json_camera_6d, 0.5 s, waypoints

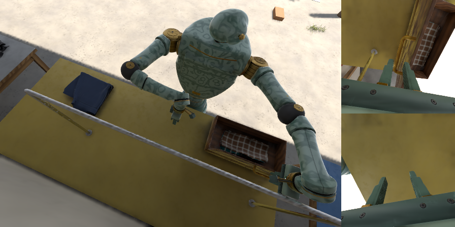R 34 33 948, -10 49 87, -35 80 -49, 51. L 446 281 671, -1 28 96, 36 -89 27, 22. Base. Camera 1073, 6 -40 -92
{"right": {"position": [0.034, 0.033, 0.948], "rotation": [0.934, 0.347, -0.090, -0.345, 0.801, -0.489], "gripper": 0.051}, "left": {"position": [0.446, 0.281, 0.671], "rotation": [-0.934, -0.345, 0.092, 0.357, -0.895, 0.269], "gripper": 0.022}, "base": [0.000, 0.000, 0.000]}

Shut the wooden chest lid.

{"right": {"position": [0.034, 0.033, 0.948], "rotation": [0.934, 0.347, -0.090, -0.345, 0.801, -0.489], "gripper": 0.051}, "left": {"position": [0.447, 0.300, 0.731], "rotation": [-0.934, -0.345, 0.091, 0.357, -0.894, 0.270], "gripper": 0.022}, "base": [0.000, 0.000, 0.000]}
